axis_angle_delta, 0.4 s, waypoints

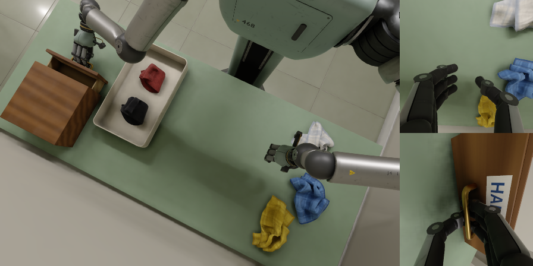R 344 -689 823, 82 1 -57, 57 0 82, 0, tips 0 -4 142, 23 -3 144, 0 7 148, -23 -2 144. L 351 256 911, 1 0 -100, 1 100 0, 34, tips 0 26 145, 23 -25 147, 0 -25 146, -23 -25 146. Base. Camera 508 -5 1783, -12 -6 -99, -46 89 0

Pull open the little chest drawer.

right position: -10.6 0.0 0.1; rotation: -0.28 0.25 -0.93 0.2; thumb: 0.0 1.9 -1.2; index: 0.0 -0.7 -0.4; middle: 0.0 -1.9 -0.9; ring: 0.0 -0.8 -0.5
left position: 0.0 0.0 0.0; rotation: -0.94 -0.32 0.09 0.1; gripper: 3.4; thumb: 0.0 0.0 0.0; index: 0.0 0.0 0.0; middle: 0.0 0.0 0.0; ring: 0.0 0.0 0.0
base: 0.0 0.0 0.0
